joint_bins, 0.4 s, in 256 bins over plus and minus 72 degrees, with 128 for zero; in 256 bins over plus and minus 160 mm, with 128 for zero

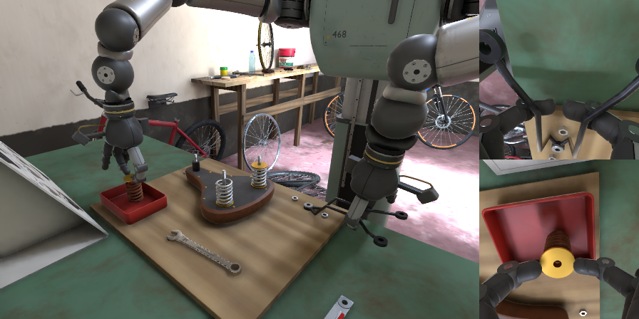R joints 101 35 -126 76 -63 16 -133, 617 -311 74, 0 0 -100, -9 -100 0, 31, tips 0 -27 129, 23 96 135, 0 22 130, -23 93 138. L joints 87 39 -111 119 -65 -5 -17, 384 134 32, -11 -13 -99, 99 -9 -10, 6, tips 0 12 128, 23 -102 129, 0 -11 131, -23 -102 129. Torso joints 763. Base. Camera 891 248 368, -70 -59 -40, -65 76 0

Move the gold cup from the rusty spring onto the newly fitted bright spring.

130 129 128 129 127 129 128 32 128 129 128 128 124 130 128 125 127 128 121 132 128 128 128 128 128 128 128 10 128 128 128 128 128 128 128 128 128 128 128 128 128 128 128 128
